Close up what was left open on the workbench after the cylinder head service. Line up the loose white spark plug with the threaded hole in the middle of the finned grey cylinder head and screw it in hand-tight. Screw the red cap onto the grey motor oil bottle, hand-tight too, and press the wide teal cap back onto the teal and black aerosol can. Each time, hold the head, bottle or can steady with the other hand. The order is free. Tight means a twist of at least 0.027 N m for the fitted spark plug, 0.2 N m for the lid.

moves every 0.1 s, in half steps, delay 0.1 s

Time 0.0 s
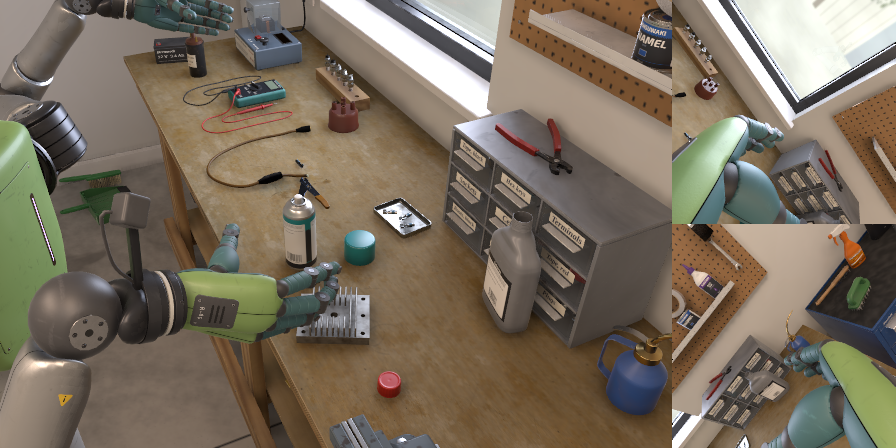C537 R483614382530524592591522465096t515488623i521606624m504606625r487607622l472604602e409665308 L439607548589513455460472413096t515512623i521394624m504394625r487393622l472396602e329658557

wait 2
L502498502
L509494505502500500500
L515490508506498501500
L520486509506498501500e523486517
L524482511508498499500e531486522
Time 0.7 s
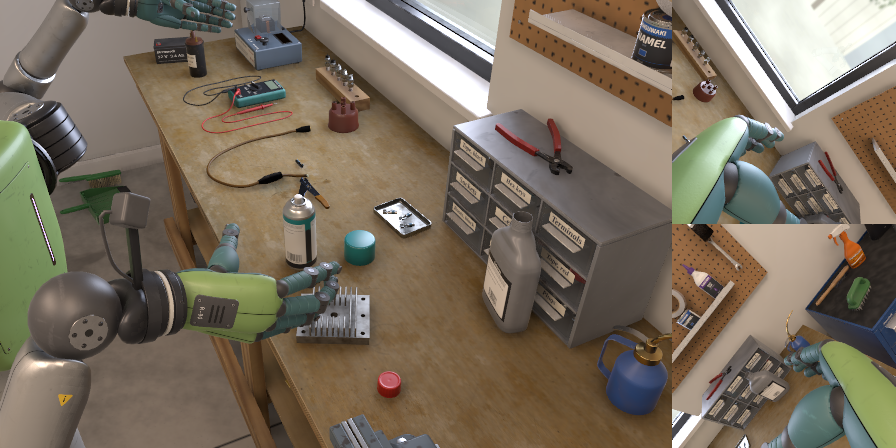C537 R483614382530524592591522465096t515488623i521606624m504606625r487607622l472604602e409665308 L440606549589514456461474412096t515512623i521394624m504394625r487393622l472396602e331657558

L530478514508498499500e536480525
L536474513510496501500e542472526
L544470512512496500500e549470529
L552468513512496498500e557468530
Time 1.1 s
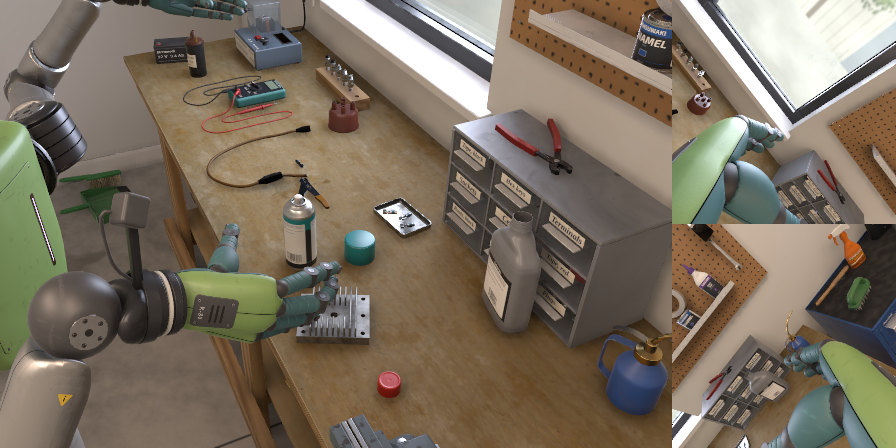C537 R483614382530524592591522465096t515488623i521606624m504606625r487607622l472604602e409665308 L447602552589517459462479410096t515512623i521394624m504394625r487393622l472396602e338652564

L557468514512496498500e563468527
L562466511512496498500e570466526
L572464506512494498500e580464525
L579466503512494498500e588466522
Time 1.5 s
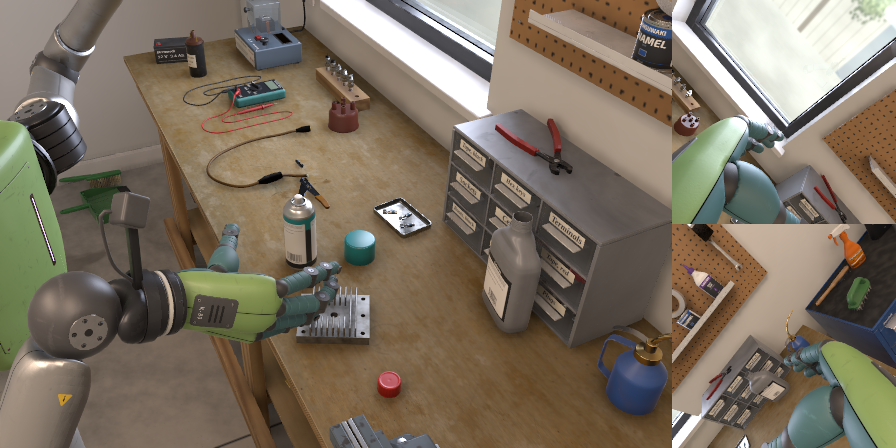C537 R483614382530524592591522465096t515488623i521606624m504606625r487607622l472604602e409665308 L460595555591520463465488407096t515512623i521394624m504394625r487393622l472396602e352645570

L587468498512494498500
L592472493510494499500
L595474486510494499500
L600480481510494499500
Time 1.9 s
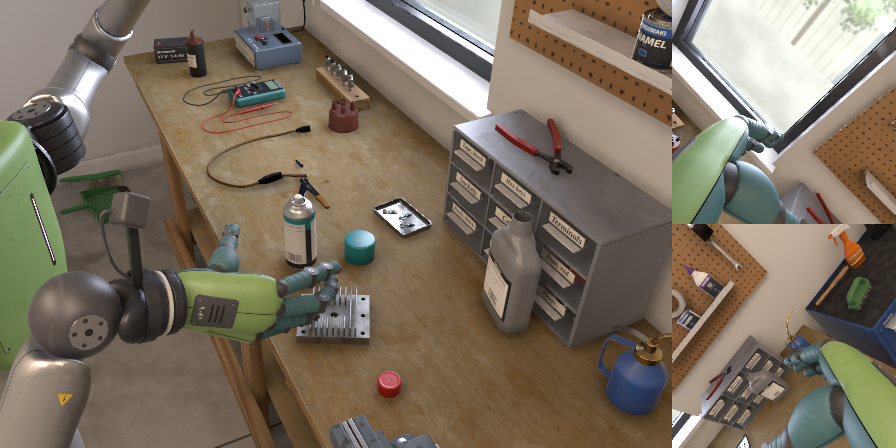C537 R483614382530524592591522464096t515488623i521606624m504606625r487607622l472604602e409665308 L478588555592523468468496405096t515512623i521394624m504394625r487393622l472396602e373638574

L605488475508494497500
L609494468506494497500
L608502462504494499500
L611512456504492501500e617504459
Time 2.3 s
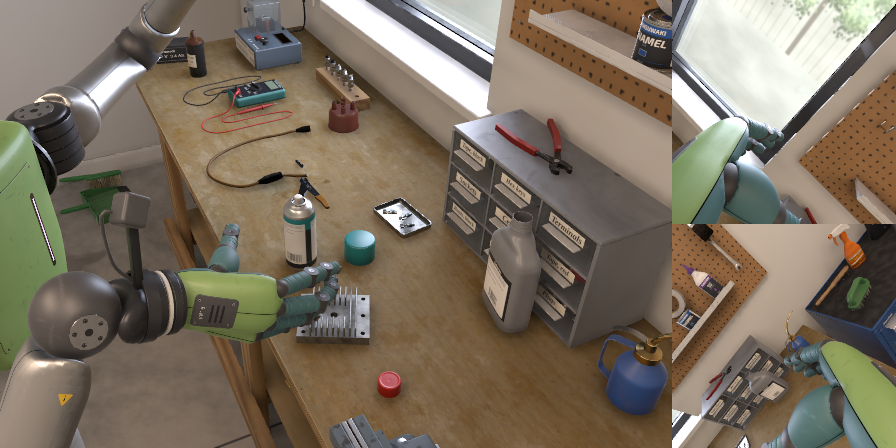C537 R483614382530524592591522464096t515488623i521606624m504606625r487607622l472604602e409665308 L501585550593524474472502404096t515512623i521394624m504394625r487393622l472396602e398635571

L608520452502490500500e614514451
L602528449500490500500e607520444
L595534448498488500500e600522437
L591540446496486501500e593526430
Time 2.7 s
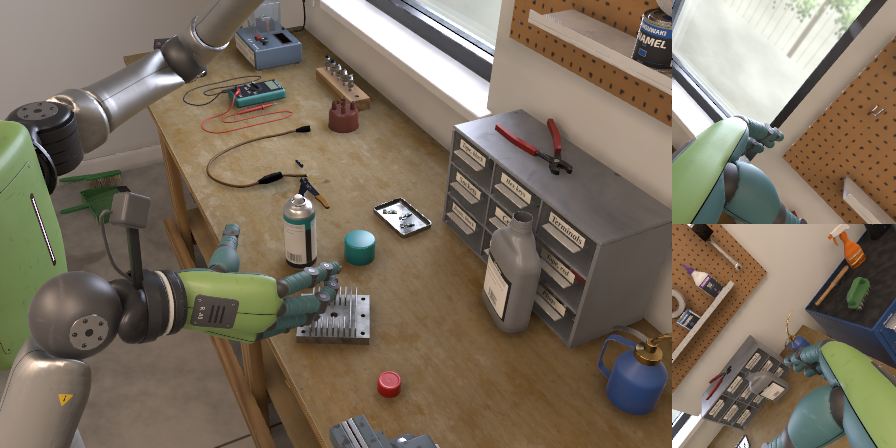C537 R483614382530524592591522464096t515488623i521606624m504606625r487607622l472604602e409665308 L525589539595526480478504402096t515512623i521394624m504394625r487393622l472396602e423637560

L587546443494484501500e588530425
L578554440494484501500e577534420
L571562435496486503500e571538415
L561564433497486505500e560540414
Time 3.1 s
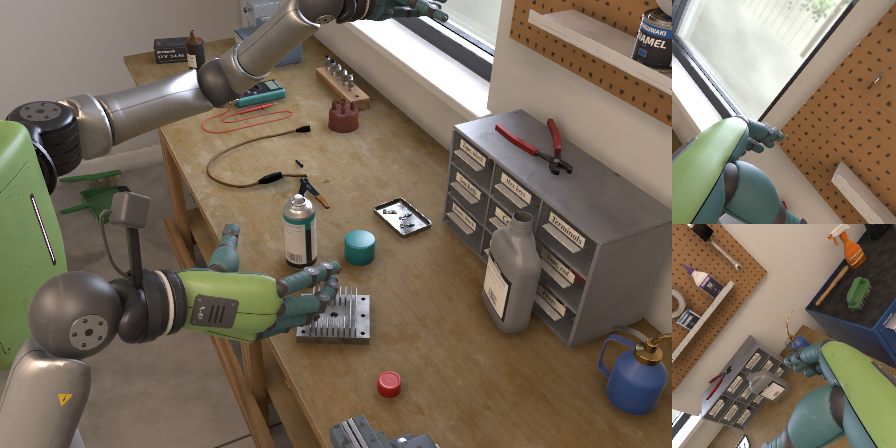C537 R483614382530524592591522464096t515488623i521606624m504606625r487607622l472604602e409665308 L544600527596526490489500401096t515512623i521394624m504394625r487393622l472396602e442643544

L552568430497486505500e552538414
L544568429497486505500e543538417
L536568430499488504500e535536418
L530566429501488504500e527536421
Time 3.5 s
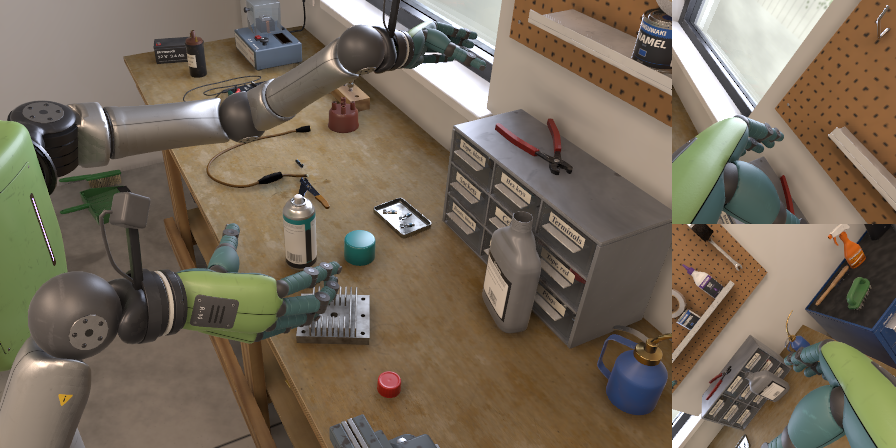C537 R483614382530524592591522464096t515488623i521606624m504606625r487607622l472604602e409665308 L556615512595530499500498400096t515512623i521394624m504394625r487393622l472396602e454652525

L523562434501490506500e521532424
L515560435499492506500e516530429
L510554442501492504500e509528438
L506552445501492504500e506526443
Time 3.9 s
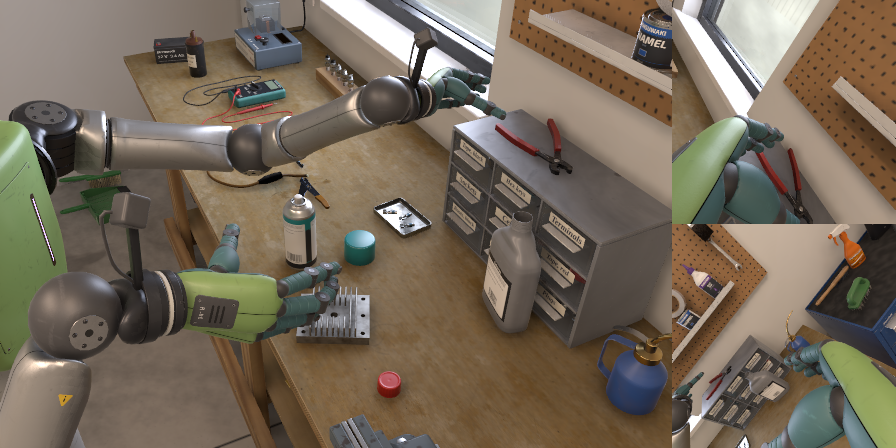C537 R483614382530524592591522465096t515488623i521606624m504606625r487607622l472604602e409665308 L561629498594534506507498400096t515512623i521394624m504394625r487393622l472396602e459659509

L503542451501494504500e505520449
L502536457503494504500e502518457
L501530465e501514465
L500522474500498502500e500512474
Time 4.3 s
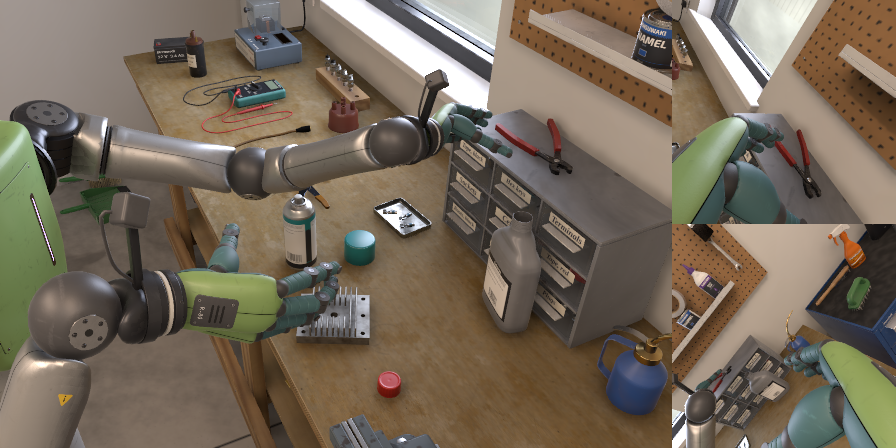C537 R483614382530524592591522465096t515488623i521606624m504606625r487607622l472604602e409665308 L562638488593536511512499401096t515512623i521394624m504394625r487393622l472396602e460664497

L497514482500498502500
L498510488
hold
hold
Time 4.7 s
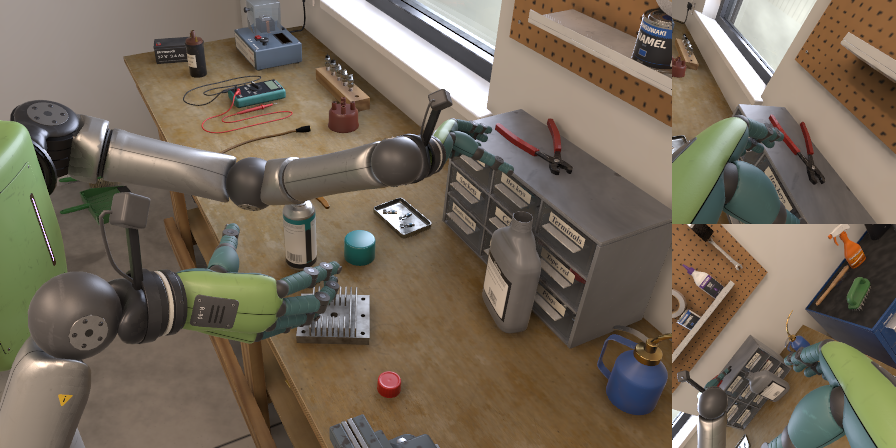C537 R483614382530524592591522465096t515488623i521606624m504606625r487607622l472604602e409665308 L562643482592537513514500401096t515512623i521394624m504394625r487393622l472396602e460666493

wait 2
Ri501500500r500492501l500499501
Ri502500500m501500500r500462496l502480507
Rm502500500r502437471l505448498
Rm502500500r502446450l507438471
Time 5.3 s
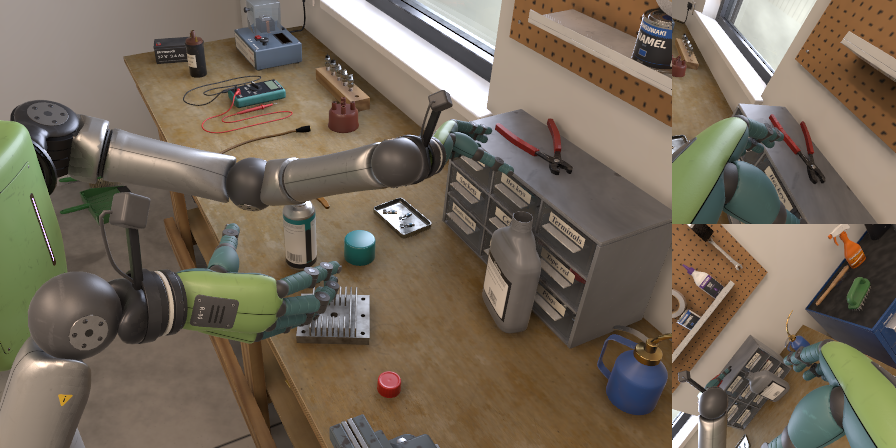C537 R483614382530524592591522465096t515488623i522605624m504606625r487593623l472599605e409665308 L562643482592537513514500401096t515512623i521394624m504394625r487393622l472396602e460666493

Ri501500500r502473451l505459452
Rr501495473l502486462
Rl500500482
Rr500501497
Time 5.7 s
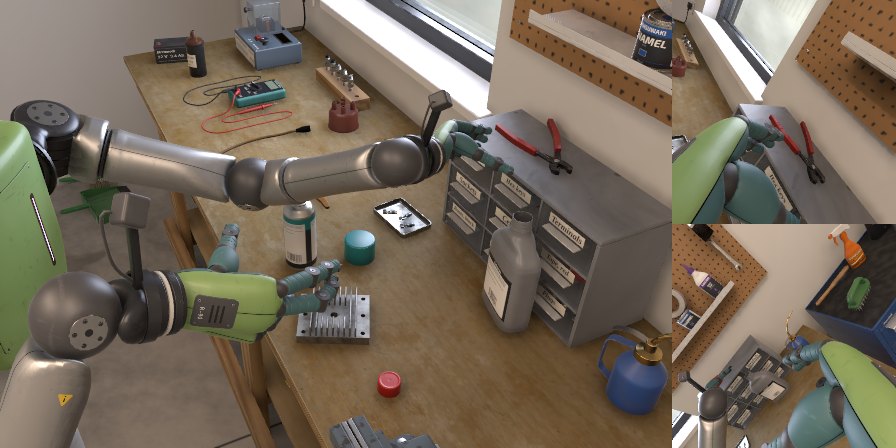C537 R483614382530524592591522465096t515488623i524605624m506606625r490540569l478538565e409665308 L562643482592537513514500401096t515512623i521394624m504394625r487393622l472396602e460666493

Rl501500498 Lt500501500i500498500
Lt500507497i500492496m500495498r500498499
Lt498514492i500486492m500487492r500491495l500495497
Lt500520488i500480487m500484489r500485491l499491494
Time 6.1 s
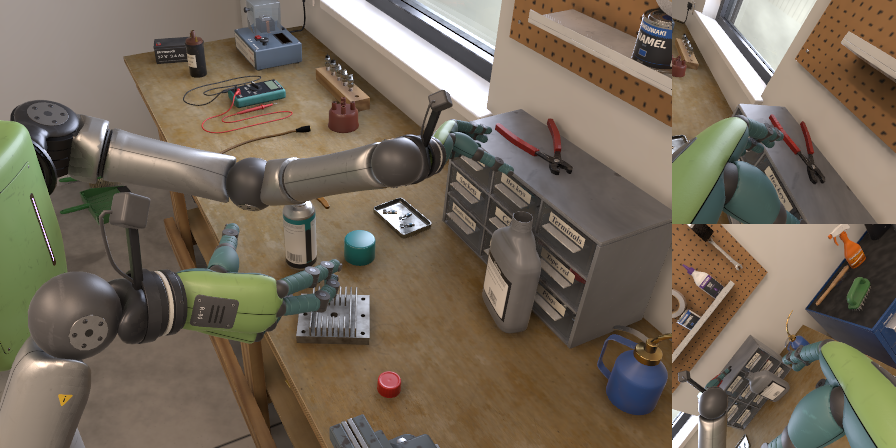C537 R483614382530524592591522465096t515488623i524605624m506606625r490540566l479539560e409665308 L562643482592537513514500401096t515512623i521394624m504394625r487393622l472396602e460666493

Lt500517487i500481485m500485488r500484489l498484486
Lt500511490i500489490r500485488l498484484
Lt500505494i500494493m500492493
Lr500494495
